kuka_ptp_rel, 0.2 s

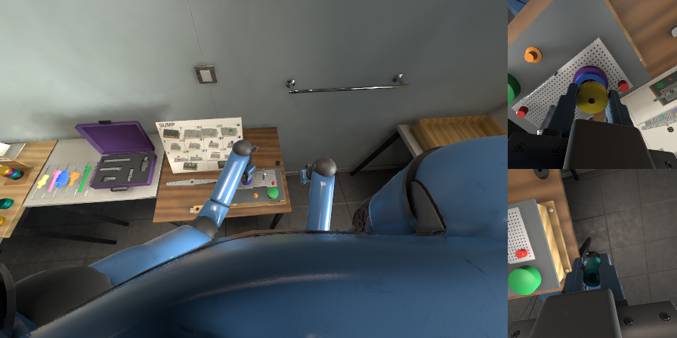R joints 23 -15 126 3 -97 -12, 367 -322 163, 24 -4 -97, -16 -99 0, 21. L joints -35 19 83 0 -102 159, 462 -54 136, -1 1 -100, 84 55 0, 39. Torso joints 799. Base. Camera 93 -15 905, 45 -10 -89, -22 -98 0

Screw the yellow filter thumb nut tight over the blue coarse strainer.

R: PTP_REL {A1 0.05, A2 -0.01, A3 0.00, A4 0.02, A5 0.01, A6 -0.04}
R: GRIP(0.0)
L: PTP_REL {A1 -0.66, A2 0.44, A3 -1.59, A4 -0.36, A5 1.31, A6 2.83}
L: GRIP(29.2)
